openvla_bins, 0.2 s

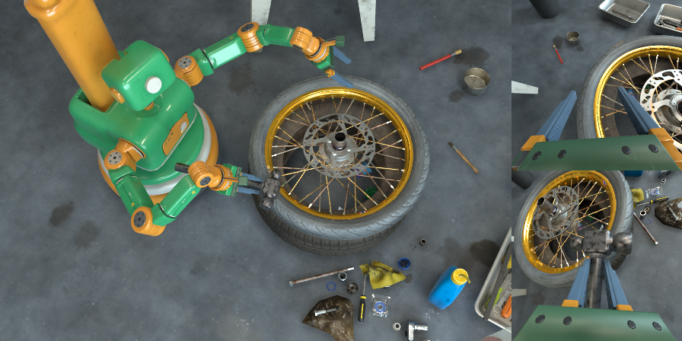R 2 43 1622, 63 15 76, -22 97 0, 25. L 286 -304 1748, 69 31 65, 0 91 -42, 80. Camera 1822, -6 -41 -91

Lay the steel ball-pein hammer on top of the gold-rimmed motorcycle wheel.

149 102 131 127 125 115 0 128 128 128 128 128 128 255
